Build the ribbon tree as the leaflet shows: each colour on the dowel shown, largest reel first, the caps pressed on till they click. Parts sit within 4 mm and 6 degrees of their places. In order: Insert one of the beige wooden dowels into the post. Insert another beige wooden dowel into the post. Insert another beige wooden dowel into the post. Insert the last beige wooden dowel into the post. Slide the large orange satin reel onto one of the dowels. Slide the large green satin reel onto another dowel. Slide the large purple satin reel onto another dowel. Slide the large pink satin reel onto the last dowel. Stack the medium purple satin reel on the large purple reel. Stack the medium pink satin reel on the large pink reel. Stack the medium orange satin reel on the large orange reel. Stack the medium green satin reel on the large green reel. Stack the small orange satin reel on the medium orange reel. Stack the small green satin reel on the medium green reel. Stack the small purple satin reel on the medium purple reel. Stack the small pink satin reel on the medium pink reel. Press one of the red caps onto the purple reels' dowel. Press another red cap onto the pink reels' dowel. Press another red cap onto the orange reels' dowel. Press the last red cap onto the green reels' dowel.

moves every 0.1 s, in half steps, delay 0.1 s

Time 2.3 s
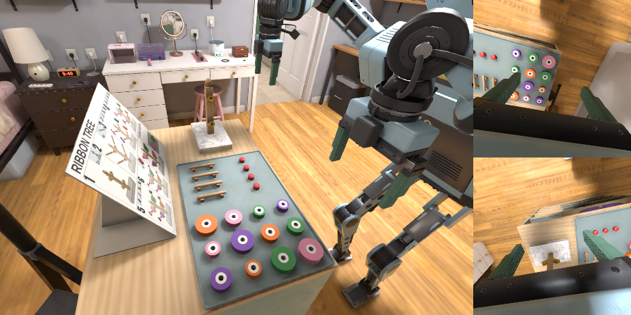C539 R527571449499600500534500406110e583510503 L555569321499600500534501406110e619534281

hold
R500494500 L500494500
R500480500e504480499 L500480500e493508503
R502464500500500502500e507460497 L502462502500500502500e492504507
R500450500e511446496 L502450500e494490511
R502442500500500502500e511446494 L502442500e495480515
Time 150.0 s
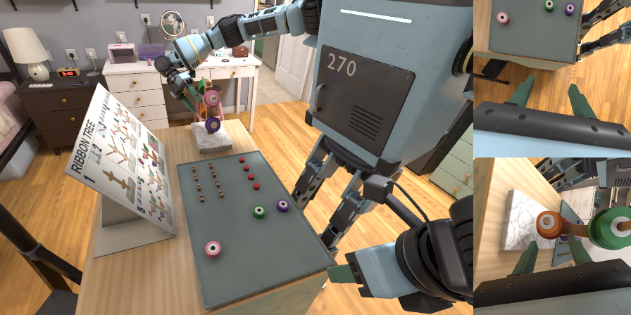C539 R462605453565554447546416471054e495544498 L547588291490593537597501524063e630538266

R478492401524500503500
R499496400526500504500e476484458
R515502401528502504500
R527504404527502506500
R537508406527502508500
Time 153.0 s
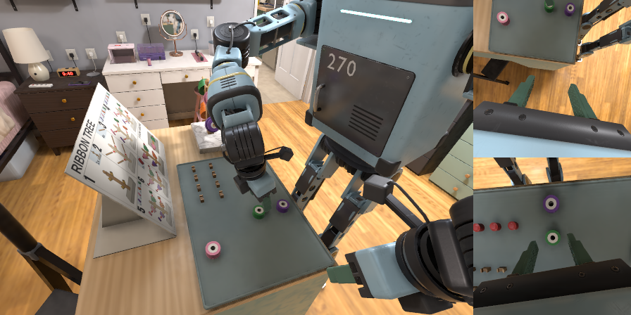C539 R521619348526596513547499412054e498540413 L547588290490592537597501524063e630538266

R503554503
R502550502
R502538500
R500524500
R500510500
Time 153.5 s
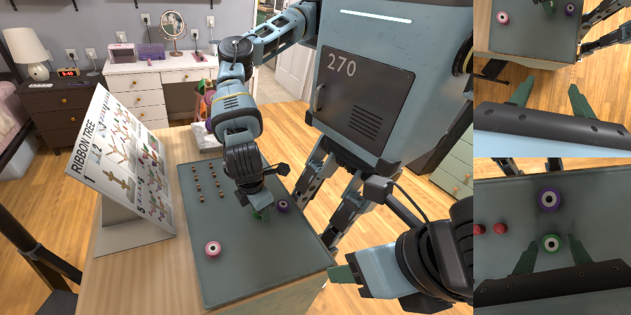C539 R522630348527595513547499412054e501547412 L547588290490592537597501524063e630538266

hold
R500500500
R500500500500498500460
R500500500500500500460
R500500500500500500460
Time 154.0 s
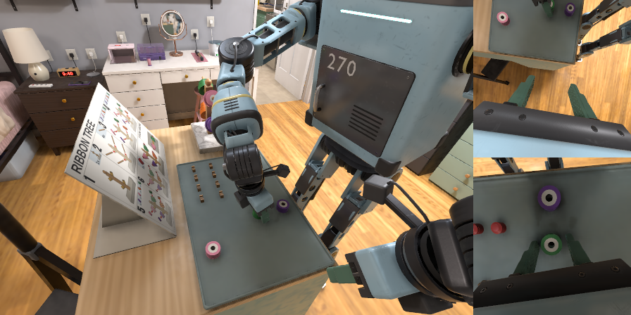C539 R522630349526595513547499412036e501547412 L547588290490592537597501524063e630538266

R500500500500500500464
R500498502
R497488505e491484504
R491474512
R474468535498500502500
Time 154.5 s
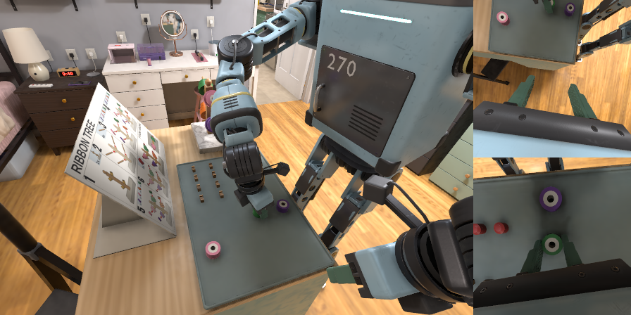C539 R521628350526596513547499412034e499544413 L547588290490592537597501524063e630538266

R459468559496500501500
R444464572490502500500
R437460574487502501500e447460601
R435456574485500501500e454458607
R435456572484500501500e466464611
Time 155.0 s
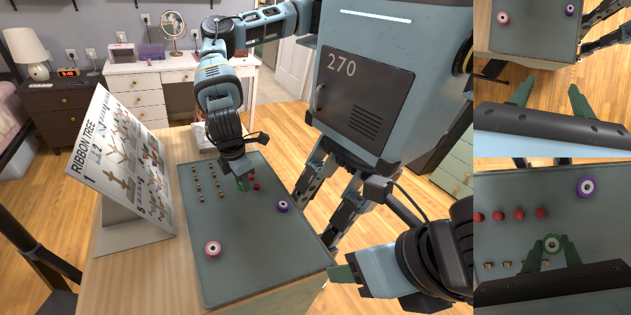C539 R506617368524597503547491412034e486535437 L547588290490592537597502524063e630538266

R433458572482500500500e475472615
R433456572480500500500e485474616
R435458574480498498500
R435456574480498496500
R437454572478498495500
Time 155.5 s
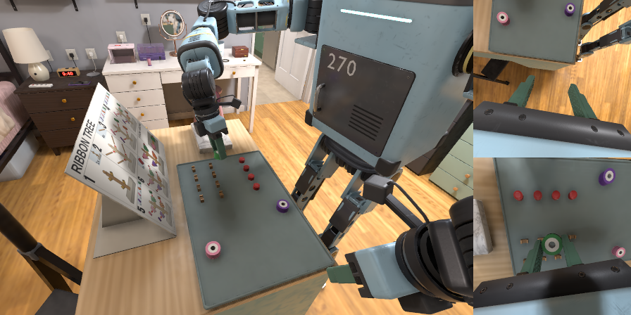C539 R488605388525596485547474416034e483529469 L547588290490592537597501524063e630538266

R439456573477498495500
R443456576477498493500e524490595
R442456578477498493500e528490588
R446456580475496493500e532494580
R449458583473496490500
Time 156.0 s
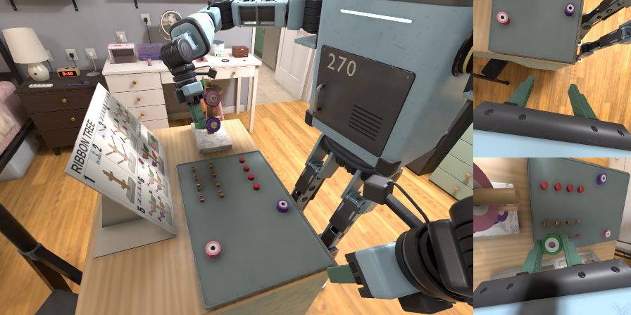C539 R473593409531589465547454425034e490527495 L547588290490592537597501524063e630538266

R453458584474496488500
R459460587474496488500
R464462590472496488500
R470462594470496485500
R477464597471494483500
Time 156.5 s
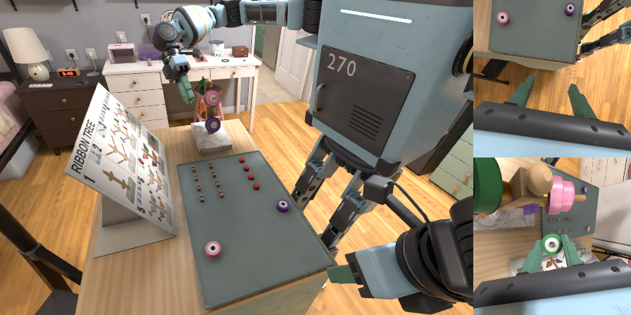C539 R462582433542573445543431442034e499528509 L547588290490592537597501524063e630538266

R483468599469494483500
R491472600469496483500e516500520
R498476602473496484500
R507480600480498488500
R515488591488498491500
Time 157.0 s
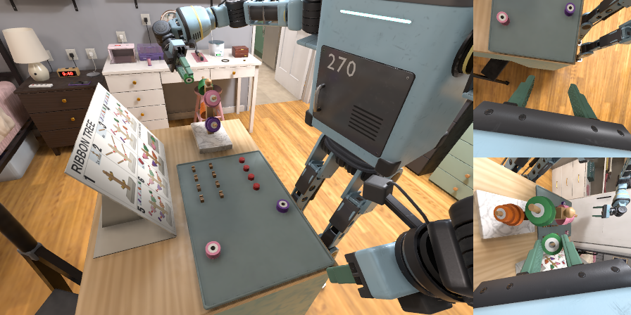C539 R460575461553550431534413463034e504529515 L547588290490592537597501524063e630538266

R515496571
R514500548498498498500
R507500524
hold
hold
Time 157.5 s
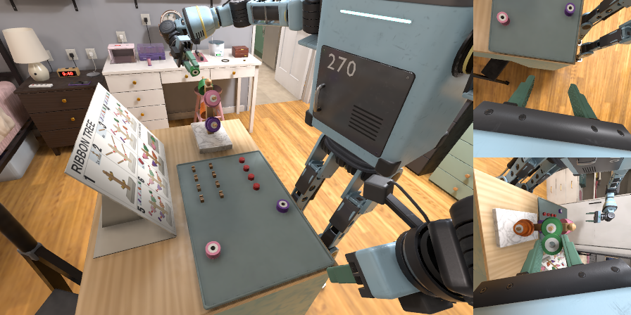C539 R463574472555547430532412466034e507528518 L547588290490592537597501524063e630538266

hold
hold
R512504501
R524508501
R528510502
R527510500
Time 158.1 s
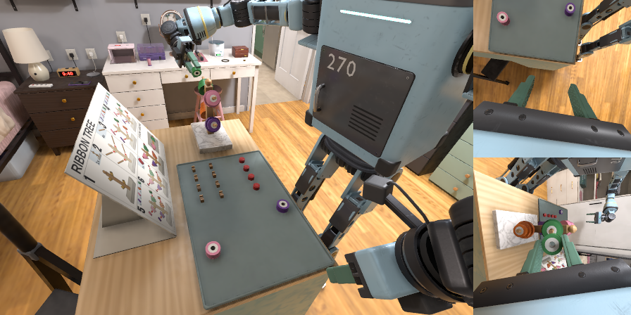C539 R466575472555547430532412466034e510528521 L547588290490592537597501524063e630538266

R519508496500498500500
R510508492
R506508491
R504506489
R504506489
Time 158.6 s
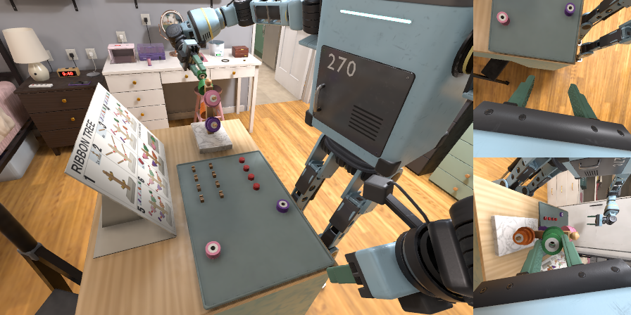C539 R470578470555547431532412466034e511528522 L547588290490592537597501524063e630538266

R502504490
R501502494
hold
hold
hold
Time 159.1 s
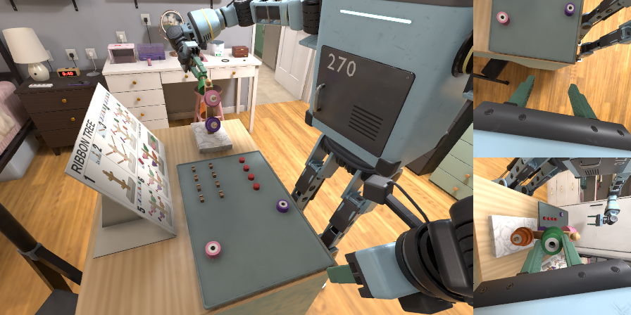C539 R470578469555547431532412466034e511528522 L547588290490592537597501524063e630538266

R506510483
R511516470
R510514472
R505508485500500500520
hold
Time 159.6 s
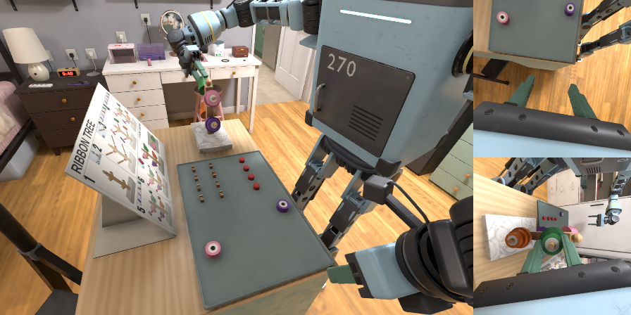C539 R472581463555547431532412466038e511528522 L547588290490592537597501524063e630538266

hold
R500500500
R500498502 L499502504
R494486517 L496508520
R486472536502500500500 L493518541
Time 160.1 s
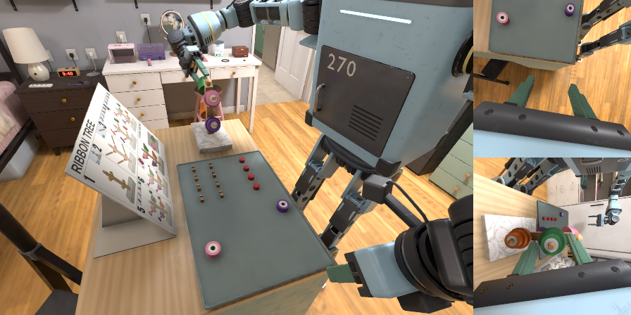C539 R472580465555547431532412466054e511528522 L547588292490592537597501524063e630539266

R483460550 L488528565e481512502
R483452552 L487534579500498498491
R485456540 L485538587499496496500
R492470527498500498500 L487542589497496493500
R495484513 L485540589495496495500
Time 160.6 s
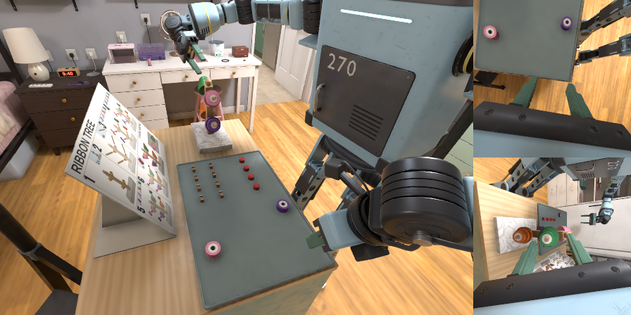C539 R468569476555547431532412466054e512526523 L543598313492593536597498526054e621545268

L485538589495496497500
L487540589495496497500
L487540587492498498500
L487540589492498500500
L487538587490498500500e437538536
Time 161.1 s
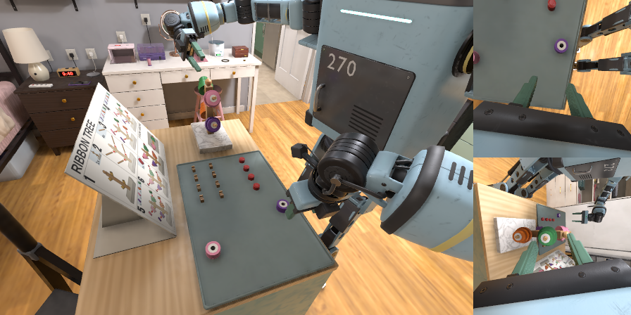C539 R468569476555547431532412466054e512526523 L540609337493595529596498529054e605557275

L489536581489500502500e439534538
L488532573491500502500
L494526558496500501500
L495516540498500502500
L498510520
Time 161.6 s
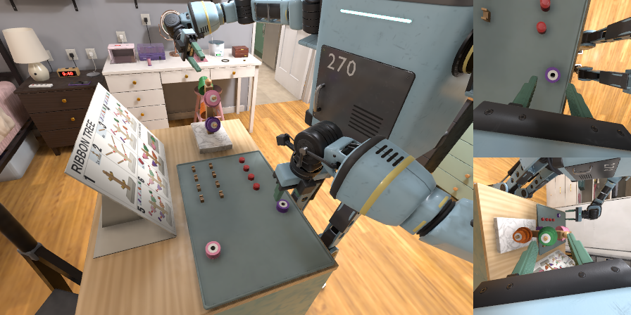C539 R468569476556547431532412466054e512526523 L537616355492597523596501529054e593565284

hold
hold
hold
L500520502
L500542502
L500554502
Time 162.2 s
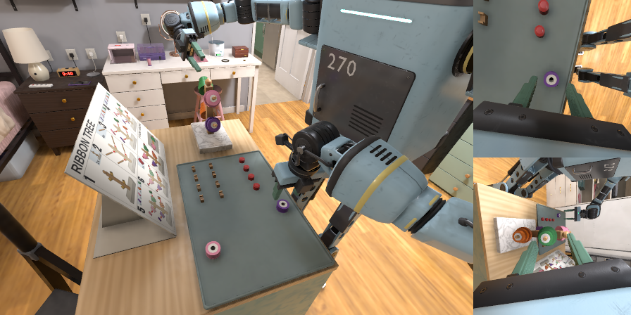C539 R468569476555547431532412466054e512526523 L537620356492597523596501529054e593568285

L498550502
L500538502
L500524500e500504502
hold
L500502500
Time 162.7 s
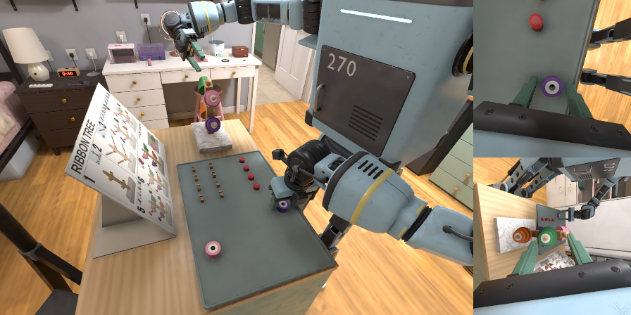C539 R468569476555547431532412466054e512526523 L537630356492597523596501529054e594570287

L500500500
L500500500500500500460
L500500500500500500460
R500500500 L500500500500500500460
L500500500500500500462
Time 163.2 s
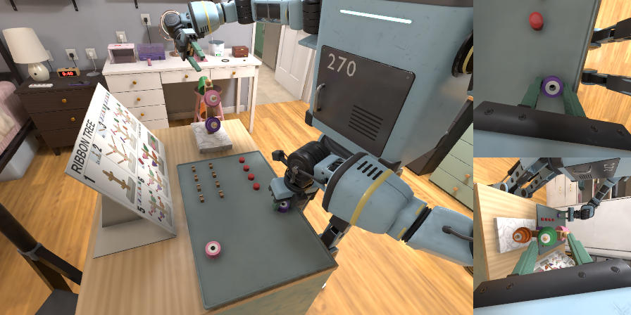C539 R468569476555547431532412466054e512526523 L537630356492597523596501529035e594570287

L500498500
L497486503
L492474510502500502500
L479472530509498506500
L468476546519494508500
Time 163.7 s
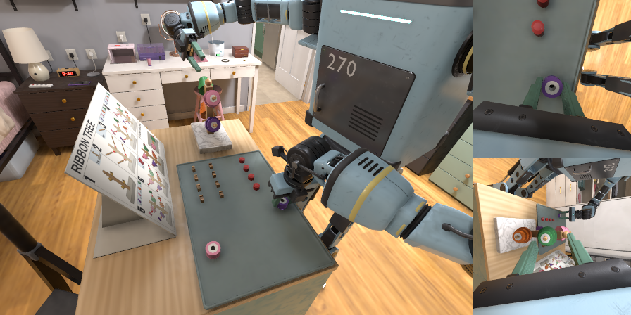C539 R468569476555547431532412466054e512526523 L535626359490596526595502530035e592570288

L462478551526492512500
L465480548530490515500
L465480548534490515500e512516509
L463478549534492515500e510516510
L461478549534492515500e509520516
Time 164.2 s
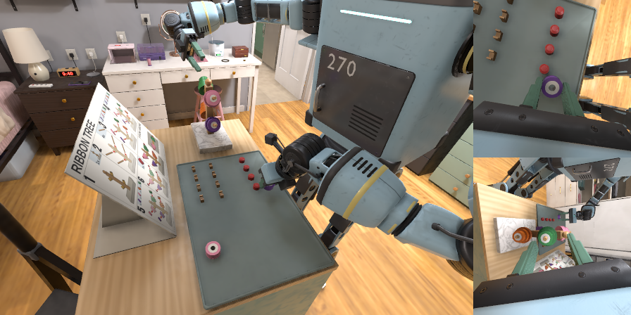C539 R468569476555547431532412466054e512526523 L525620372476584549592504538035e593575291

L460478551534492515500e508522520
L460478553534494513500
L458476554534496511500
L455478556536496512500
L451478557537496510500
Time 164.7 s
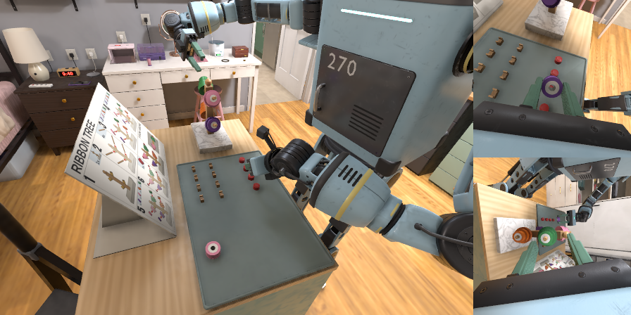C539 R468569476556547431532412466054e512526523 L514614387465560572590501544035e593581299

L449478558535498508500
L446478560536498506500
L444478562536498504500
L441480563535500499500
L441482563533500497500
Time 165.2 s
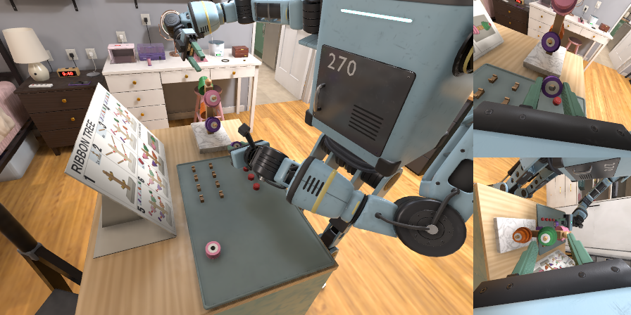C539 R468569476555547431532412466054e512526523 L499608403462532587590489543035e586588316

L445484558528500496500
L457488546517500496500
L469492532
L484496515
L495498505500500500500
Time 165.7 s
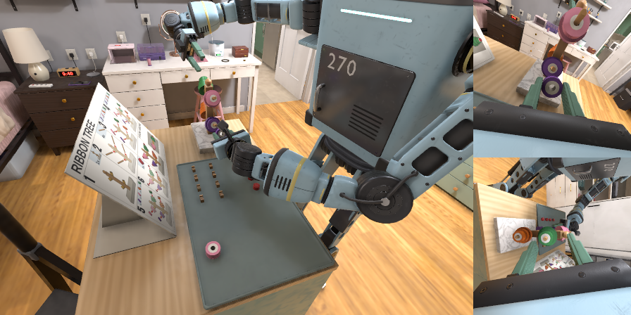C539 R468569476555547431532412466054e512526523 L488605414463520591589480541035e578588330

hold
hold
L496492507e490494498
L491484514e482490500
L486480517
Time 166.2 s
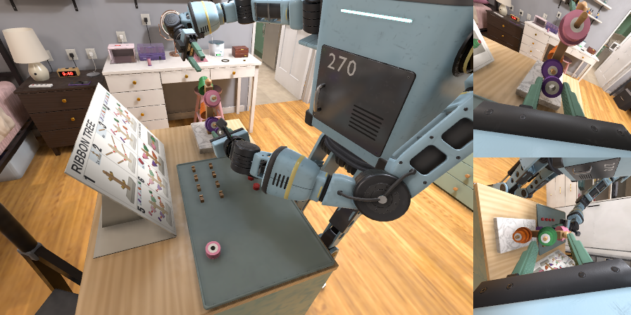C539 R468569476555547431532412466054e512526523 L487603416463520591589480540035e576587330

L486484517500502500500
L490490516
L493496515
L495502513
L496504511
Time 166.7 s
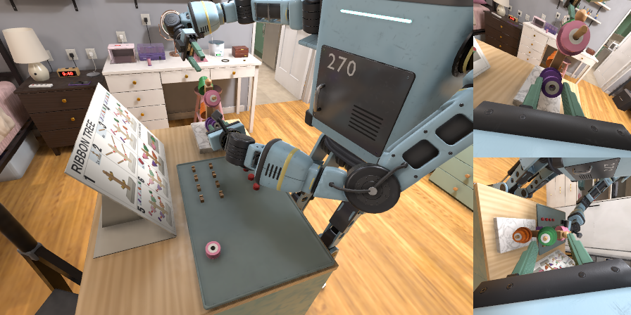C539 R468569476555547431532412466054e512526523 L485601420464520591590480539035e573586334

L496506511
L496506509
L499504506
hold
hold
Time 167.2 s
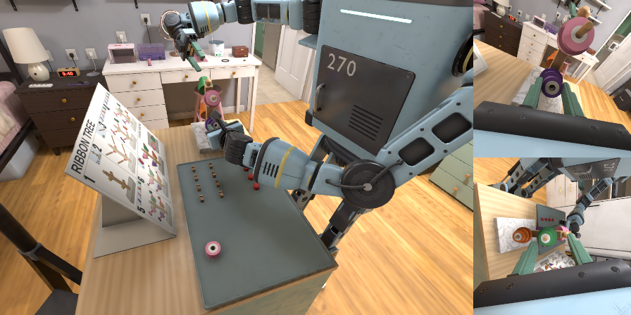C539 R468569476555547431532412466054e512526523 L484602422464520591590480540035e572586336

hold
L494508517
L489516532
L491514531
L495508515500498500519
L497504503
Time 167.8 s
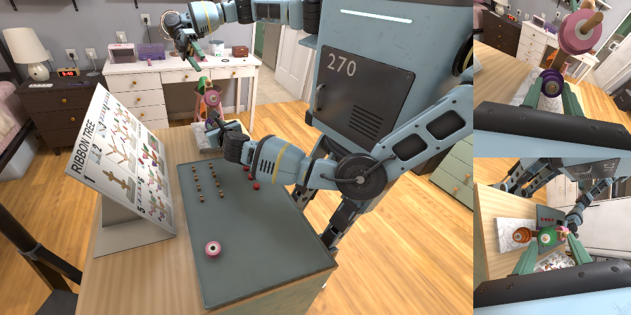C539 R468569477556547431532412466054e512526523 L483605427464520591590480540037e571585342

L500502500
hold
L501498496
L505492475498502500500
L511486447494504499500
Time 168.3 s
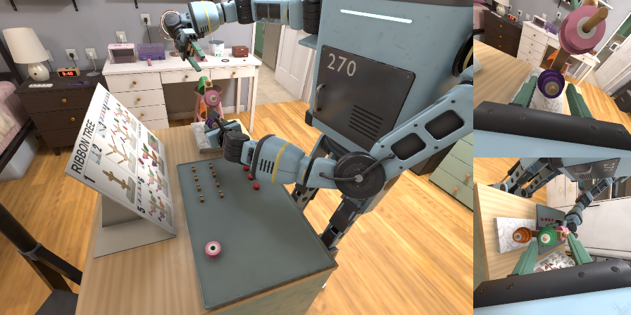C539 R468569477555547431532412466054e512526523 L483605427464520591589480540054e571585340

L513490419484506499500
L514500399474508496500
L509508390466510495500e492458406
L508512387464512494500e489450416
L506516385464510494500e491452427
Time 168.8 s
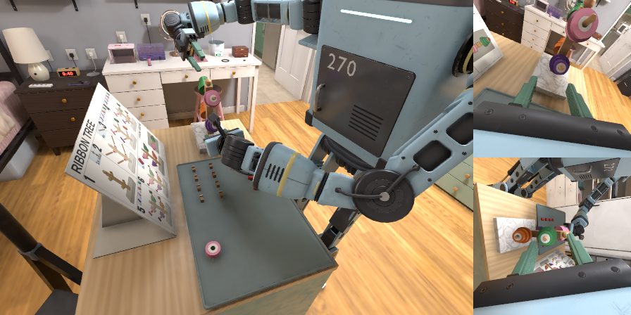C539 R468569476555546431532412466054e512526523 L486604402470540587592486538054e571577317

L506518385462508494500
L504520386462508494500
L504518386462506494500
L506518389463506492500
L506518389463504492500
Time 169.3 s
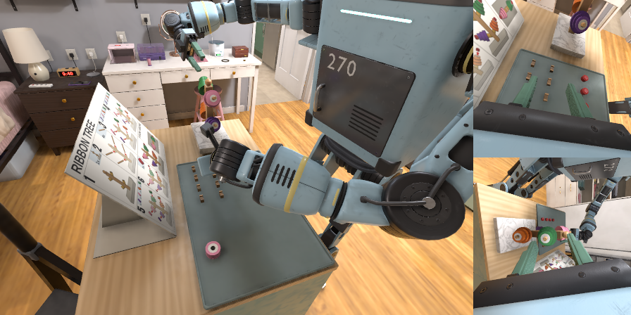C539 R468569476555547431532412466054e512526523 L487609371479569569593494535054e570566302

L503518390462504494500e495454464
L505516391461502492500
L505514391461502492500
L507514393463500490500
L506514395467500491500
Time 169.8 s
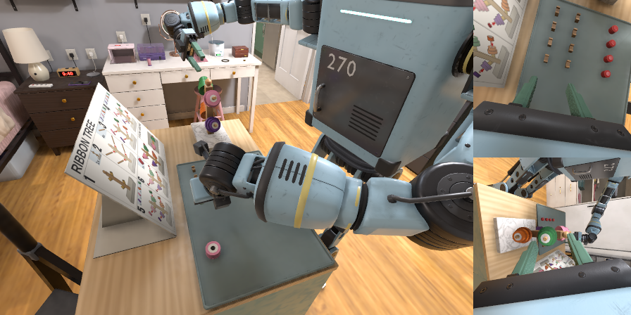C539 R468569476555547431532412466054e512526523 L488614342486590541594499534054e569555295

L507512401471500492500
L506510424481500494500
L504506446490500498500
L502506472
L500502492
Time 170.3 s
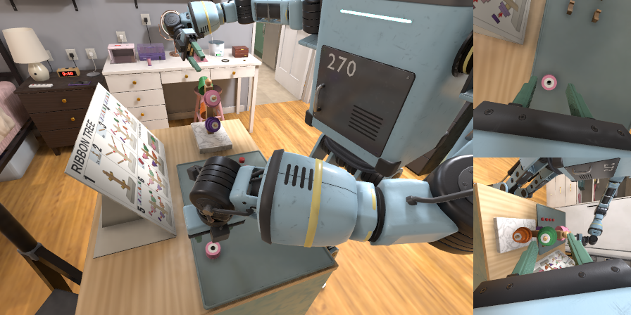C539 R468569476555547431532412466054e512526523 L490616321490597524594501534054e570552292

hold
hold
hold
hold
L500522502
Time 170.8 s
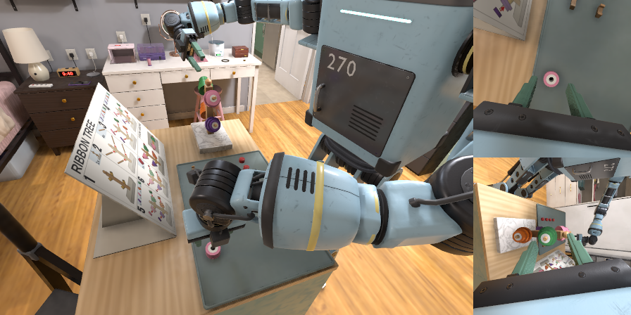C539 R468569476555547431532412466054e512526523 L490616321490597524594501534054e570552292

L499544504e495512513
L499554504
L498548502
L500540502
L500524500
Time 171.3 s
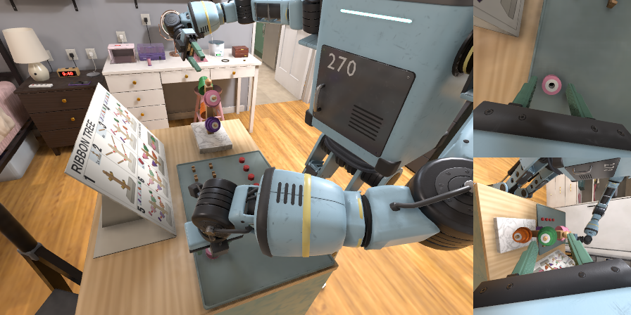C539 R468569476556547431532412466054e512526523 L489629322491597524594501534054e569557296

L500510500
L500504500
hold
L500500500500500500460
L500500500500500500460
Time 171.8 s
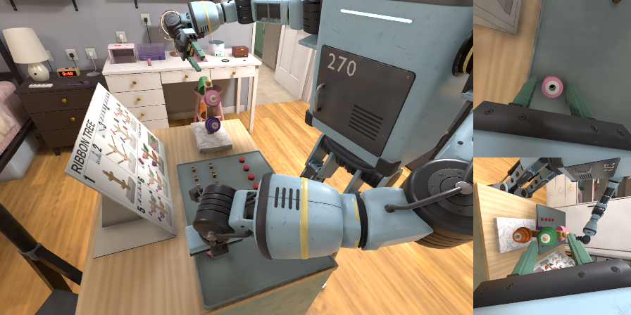C539 R468569476555547431532412466054e512526523 L489630322490597524594501534047e569557297

L500500500500500500460
L500500500500500500465
L500498500
L499486504
L499472514
L497462542506500501500
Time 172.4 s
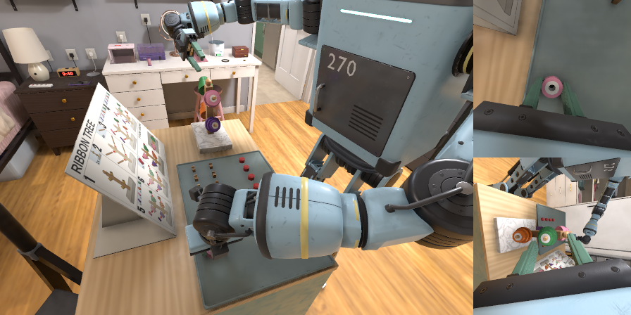C539 R468569476555547431532412466054e512526523 L489628322490597524594501534035e569556296

L493460570514502503500
L491454590523506507500
L493450599532508511500e502506502
L493450601536506512500e503510503
L493450599534506511500
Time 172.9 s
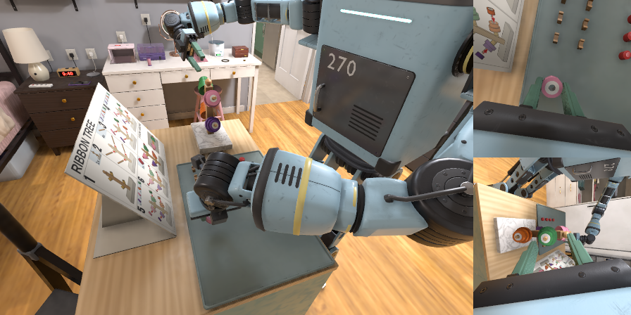C539 R468569476555546431532412466054e512526523 L488615343486589543595501530035e569557297

L495452599534506513500
L493448597535506516500
L496452593535506516500
L497452591534506515500
L497452589534506515500
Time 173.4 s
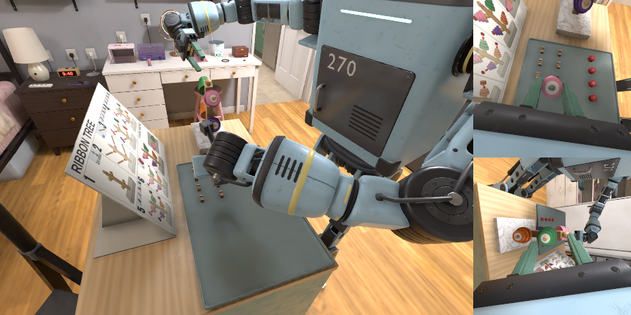C539 R468569476555547431532412466054e512526523 L486602369479569569597504526035e569565302

L496454587533504517500e500528529
L498456587533504517500
L500454586531506519500
L500456584531506519500
L499456582531506519500
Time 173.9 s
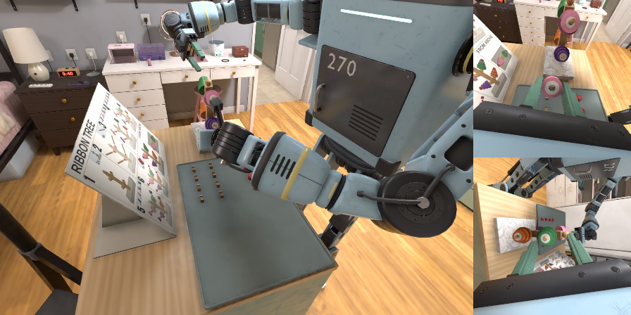C539 R468569476555547431532412466054e512526523 L486589393474542587597513523035e569573312

L501458580529504517500
L502462576523504515500
L501470560514504509500
L501480541507502504500
L502490521
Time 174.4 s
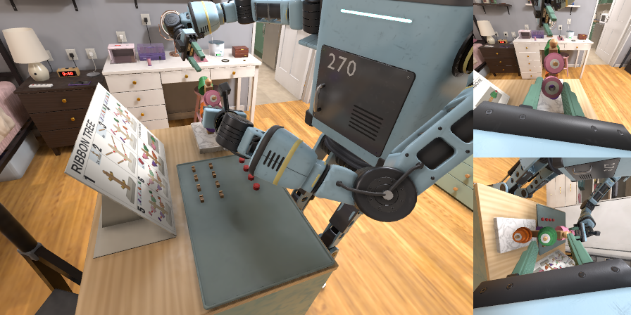C539 R468569476555547431532412466054e512526523 L486580412474520595596520522035e568578324

hold
L500500500
hold
L500500502
L498492510
L498484518
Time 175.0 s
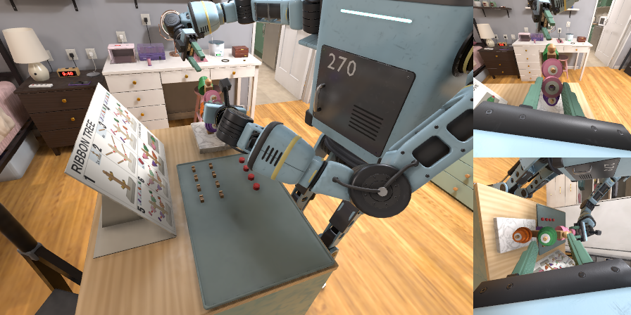C539 R468569476555547431532412466054e512526523 L486579414474519595596520522035e568578325

L497482522
L497484522
L498490518
L499496516
L497502514500500502500
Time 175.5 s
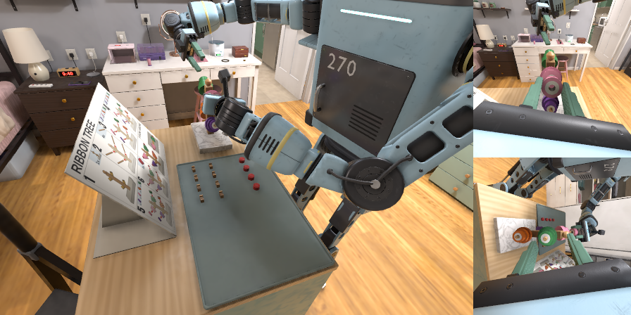C539 R468569476555547431532412466054e512526523 L486575419474519595596520522035e565576327

L496504511
L496506511
L496506509
L499504506
hold
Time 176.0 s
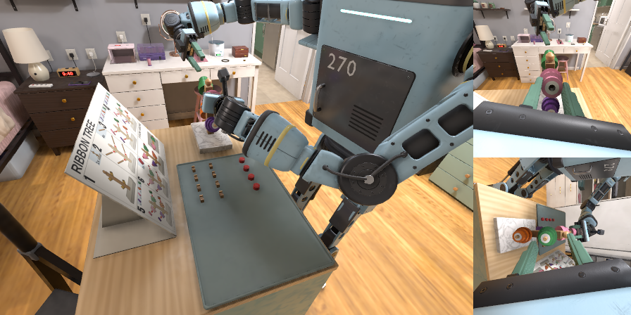C539 R468569476555547431532412466054e512526523 L485576422474519595595520522035e564577330

hold
hold
L494508517e492494510
L489516532
L490514528
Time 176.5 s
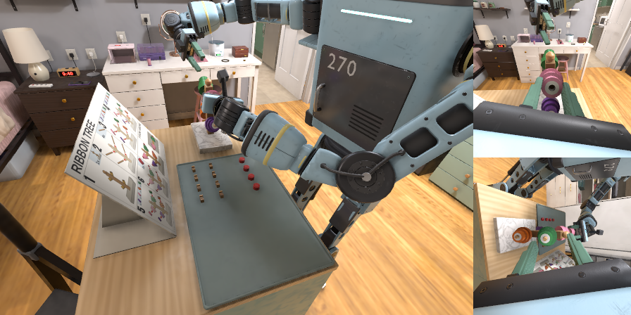C539 R468569476555547431532412466054e512526523 L484578426474519595595520522035e563576332

L495508515500500500519
L499502506
hold
hold
L501500496498500500500
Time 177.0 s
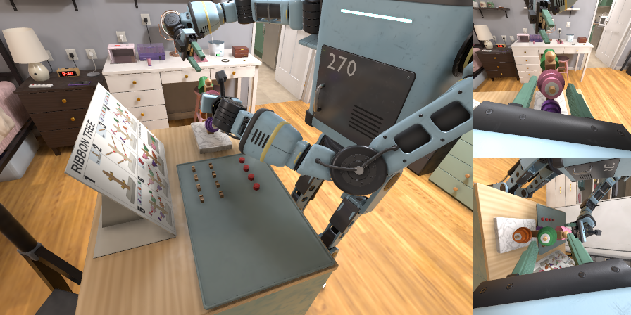C539 R468569476555547431532412466054e512526523 L483579428474519595595520522054e563576335

L507496479494498501500
L514494462487496503500
L520506453477494503500
L524524456469492503500
L526538465467490501500
